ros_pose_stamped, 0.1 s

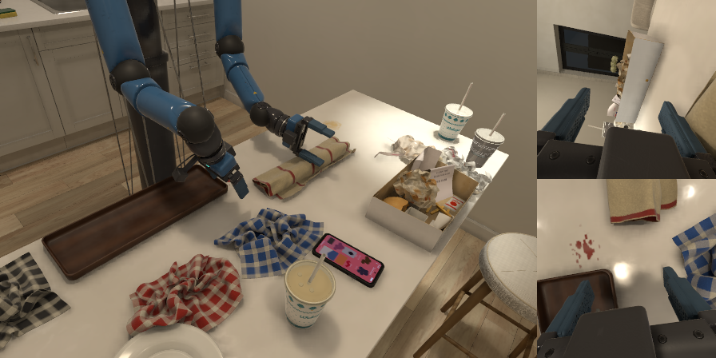R 542 -178 989, 0 42 -91, 100 -1 0, 94. L 635 101 1021, 99 13 -10, -10 -2 -99, 93. Base. Camera 1043 -650 1560, -49 61 -63, 73 67 9
right_pose: {position: {x: 0.5417, y: -0.1780, z: 0.9886}, orientation: {x: -0.693, y: -0.688, z: -0.154, w: 0.152}}
right_gripper: {position: 0.0940}
left_pose: {position: {x: 0.6347, y: 0.1011, z: 1.0209}, orientation: {x: -0.560, y: 0.488, z: -0.443, w: 0.502}}
left_gripper: {position: 0.0933}
base: {forward: 0.0000, left: 0.0000, turn_left: 0.000}

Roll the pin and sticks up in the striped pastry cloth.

right_pose: {position: {x: 0.5419, y: -0.1779, z: 0.9884}, orientation: {x: -0.693, y: -0.688, z: -0.154, w: 0.152}}
left_pose: {position: {x: 0.6341, y: 0.1015, z: 1.0187}, orientation: {x: -0.560, y: 0.488, z: -0.443, w: 0.502}}
left_gripper: {position: 0.0940}
base: {forward: 0.0000, left: 0.0002, turn_left: 0.000}
